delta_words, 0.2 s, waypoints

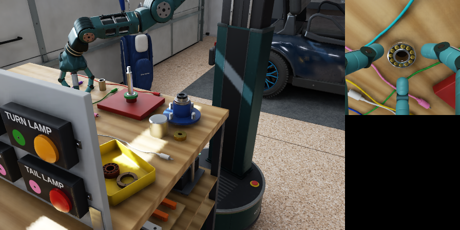R -351 429 945, 0 100 0, 97 0 -25, 56, tips 0 -36 153, 31 18 153, -31 18 153. Base. Camera 1308, 0 49 87, 100 0 0

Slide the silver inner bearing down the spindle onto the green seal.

R left 1 down 17 cw 1 close 2t500501500i499499500m501499500 B500500500
